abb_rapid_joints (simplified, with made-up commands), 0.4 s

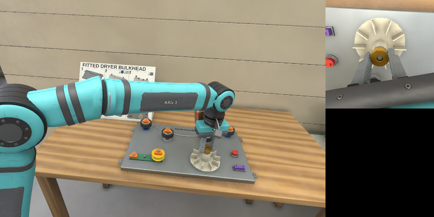R joints 40 14 86 0 81 -76, 625 -469 91, 0 0 -100, -59 81 0, 31. Camera 29 -547 595, 78 36 -50, 44 -90 4
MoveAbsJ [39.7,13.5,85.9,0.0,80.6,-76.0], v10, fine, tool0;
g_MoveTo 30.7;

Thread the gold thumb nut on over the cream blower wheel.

MoveAbsJ [39.7,13.5,85.9,0.1,80.5,-19.8], v10, fine, tool0;
g_MoveTo 22.0;
